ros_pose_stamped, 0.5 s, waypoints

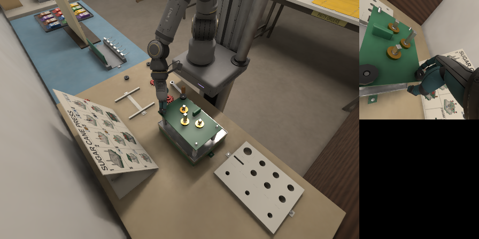R 402 105 174, 0 0 -100, 71 71 0, 31, tips 13 12 104, 13 74 105, 5 36 62. Base. Camera 654 456 718, -38 -40 -83, -71 70 -1
pose: {position: {x: 0.4016, y: 0.1049, z: 0.1738}, orientation: {x: -0.384, y: -0.923, z: 0.001, w: 0.002}}
gripper: {position: 0.0309}
thumb: {thumb_x: 0.0125, thumb_y: 0.0116, thumb_z: 0.1043}
index: {index_x: 0.0135, index_y: 0.0741, index_z: 0.1053}
middle: {middle_x: 0.0055, middle_y: 0.0361, middle_z: 0.0623}
base: {forward: 0.0000, left: 0.0000, turn_left: 0.000}

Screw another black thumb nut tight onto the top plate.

pose: {position: {x: 0.4216, y: 0.1116, z: 0.1741}, orientation: {x: -0.385, y: -0.923, z: 0.000, w: 0.001}}
gripper: {position: 0.0258}
thumb: {thumb_x: 0.0126, thumb_y: 0.0119, thumb_z: 0.1042}
index: {index_x: 0.0122, index_y: 0.0632, index_z: 0.1051}
middle: {middle_x: 0.0055, middle_y: 0.0367, middle_z: 0.0617}
